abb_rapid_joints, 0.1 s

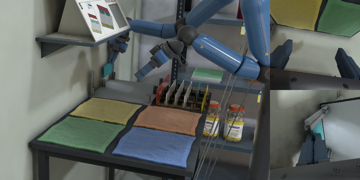R joints 9 38 56 4 -74 -101, 718 -303 945, 34 1 -94, -94 -2 -34, 7. L joints 12 -27 144 9 -72 -11, 403 250 1047, 71 0 -70, 1 100 1, 94. Torso joints 772. Base. Camera 83 1574 1395, 24 -92 -30, -96 -27 6
T_ROB_R: MoveAbsJ [9.2,37.7,56.0,4.0,-74.3,-100.8], vmax, fine, tool0;
T_ROB_R: g_MoveTo 6.5;
T_ROB_L: MoveAbsJ [11.7,-27.1,143.7,8.6,-72.2,-11.4], vmax, fine, tool0;
T_ROB_L: g_MoveTo 94.0;
Set_torso [771.5];
Set_base [0.0,0.0,0.0];

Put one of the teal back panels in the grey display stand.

T_ROB_R: MoveAbsJ [9.3,37.4,55.7,4.2,-73.1,-101.5], vmax, fine, tool0;
T_ROB_R: g_MoveTo 6.2;
Set_base [0.0,-0.2,0.0];
